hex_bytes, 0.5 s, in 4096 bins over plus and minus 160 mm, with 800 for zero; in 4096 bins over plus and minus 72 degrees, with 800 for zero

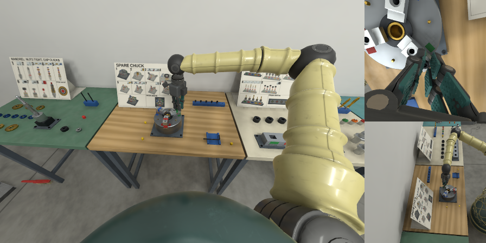R -22 436 564, 0 100 1, 58 -1 81, 11. Base. Head -15 45. Camera 1426, 0 71 71, 100 0 0

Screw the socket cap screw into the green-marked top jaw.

80C8017FC805807517FFE800800800800800
